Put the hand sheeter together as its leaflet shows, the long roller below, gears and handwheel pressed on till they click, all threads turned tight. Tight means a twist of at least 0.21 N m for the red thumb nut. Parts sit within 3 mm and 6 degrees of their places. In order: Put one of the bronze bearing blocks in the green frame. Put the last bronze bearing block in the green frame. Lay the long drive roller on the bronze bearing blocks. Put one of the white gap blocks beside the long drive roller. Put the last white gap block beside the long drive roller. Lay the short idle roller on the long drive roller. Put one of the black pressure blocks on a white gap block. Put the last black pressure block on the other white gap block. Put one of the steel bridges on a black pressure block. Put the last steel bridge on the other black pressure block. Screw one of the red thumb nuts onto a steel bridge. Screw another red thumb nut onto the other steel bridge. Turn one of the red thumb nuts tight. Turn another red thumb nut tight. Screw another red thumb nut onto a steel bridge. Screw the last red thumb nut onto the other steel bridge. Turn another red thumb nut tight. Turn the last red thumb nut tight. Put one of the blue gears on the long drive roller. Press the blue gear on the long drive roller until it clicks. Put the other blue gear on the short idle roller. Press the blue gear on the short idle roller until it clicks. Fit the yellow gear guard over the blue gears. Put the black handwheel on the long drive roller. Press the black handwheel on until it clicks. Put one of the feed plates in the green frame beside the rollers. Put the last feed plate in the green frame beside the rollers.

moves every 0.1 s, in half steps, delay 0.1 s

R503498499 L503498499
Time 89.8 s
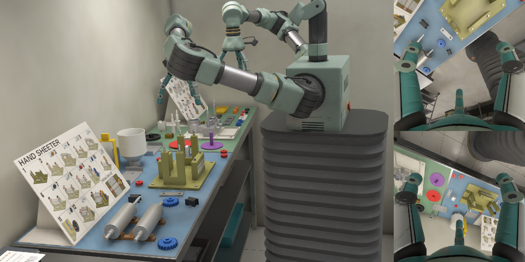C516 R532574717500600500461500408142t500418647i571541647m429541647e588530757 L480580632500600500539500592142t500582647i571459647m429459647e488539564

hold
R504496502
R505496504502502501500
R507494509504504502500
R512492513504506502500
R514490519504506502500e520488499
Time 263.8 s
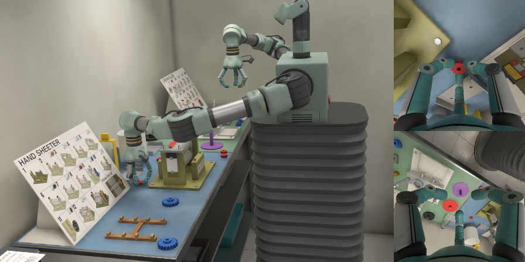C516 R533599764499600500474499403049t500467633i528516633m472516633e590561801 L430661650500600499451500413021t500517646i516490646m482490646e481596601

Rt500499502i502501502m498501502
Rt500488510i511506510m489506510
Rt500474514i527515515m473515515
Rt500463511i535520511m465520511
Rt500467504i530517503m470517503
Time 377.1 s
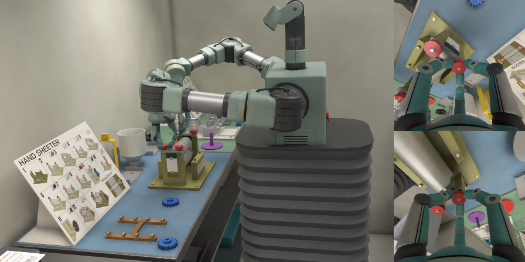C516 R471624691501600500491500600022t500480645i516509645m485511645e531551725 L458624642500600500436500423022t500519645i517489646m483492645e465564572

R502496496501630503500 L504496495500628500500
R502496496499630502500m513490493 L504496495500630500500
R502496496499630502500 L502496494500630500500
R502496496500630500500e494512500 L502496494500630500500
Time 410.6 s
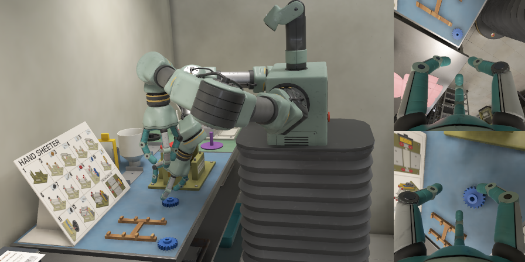C516 R459651607454585526574553458074t500455647i539523646m461522647e489568654 L468598532500600500571500571039t500528646i524486646m476486647e505549473

hold
hold
hold
R507508499502500501500
R510518497
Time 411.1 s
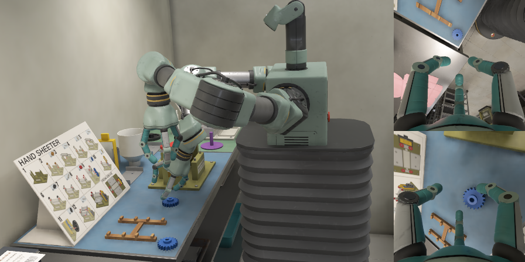C516 R459651607454585526574553458074t500455647i539523646m461522647e489568654 L468598532500600500571500571039t500528646i524486646m476486647e504549473

R512530498
R506532500
R504528502
R504520502
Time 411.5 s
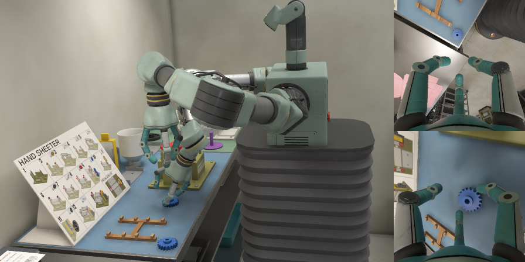C516 R460657607454585527574553458074t500455647i539523646m461522647e489572652 L468598532500600500571500571039t500528646i524486646m476486647e504549473

R504510502
hold
hold
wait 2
Rt500519500i488493501m503499500
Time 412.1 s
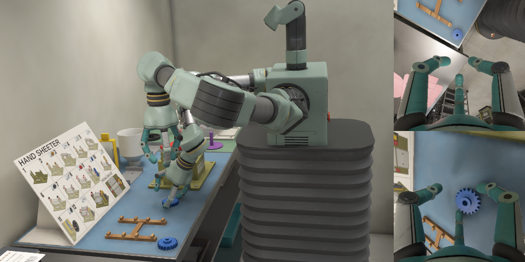C516 R460659607454585527574553458074t500455647i539522646m461522646e489574652 L468598532500600500571500571039t500528646i524486646m476486647e504549473

Rt500518501i490495502m512494501
Rt500518500i489494501
Rt500512499i487493499
Ri485492497
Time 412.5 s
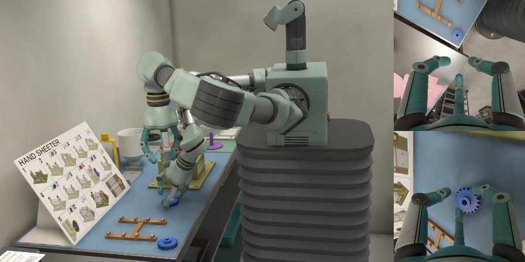C516 R460659607454585527574553458049t500475647i531517648m468518648e489574652 L468598532500600500571500571039t500528646i524486646m476486647e504549473

Ri486494497
R502498501i489498498m509499499
Ri491501498m511498498
Ri491502499
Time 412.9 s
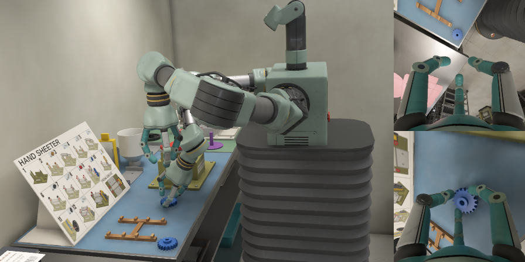C516 R460659607454585527574553458043t500481646i528512648m465517649e489574652 L468598532500600500571500571039t500528646i524486646m476486647e504549473

Ri491502499m511497498
hold
hold
R504472502 L499514508507494499500t500509500i507496500m492496500
